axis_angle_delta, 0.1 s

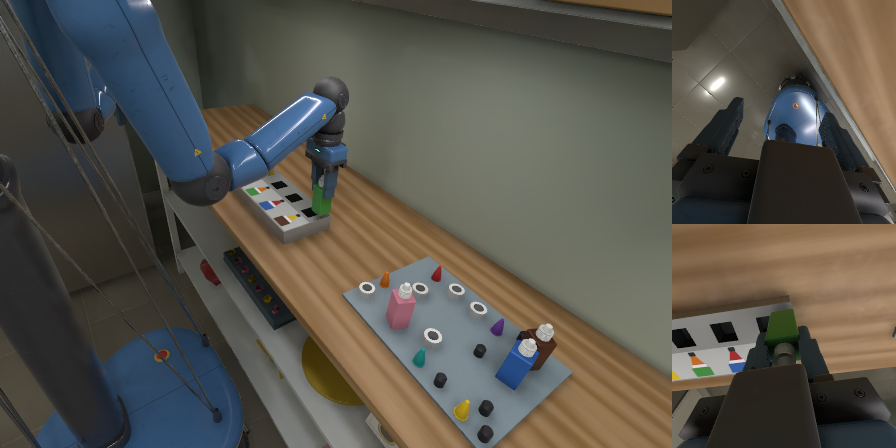R 489 -151 118, 0 0 -100, 2 -100 0, 35. L 227 449 116, 2 4 -100, 66 -75 -1, 94. Base. Camera 10 -745 555, 55 61 -57, 78 -61 10

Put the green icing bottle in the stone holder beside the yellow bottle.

right position: -0.2 5.3 0.0; rotation: -0.01 0.02 -1.00 0.5; gripper: 3.0
left position: 0.0 0.0 0.0
base: 0.0 0.0 0.0
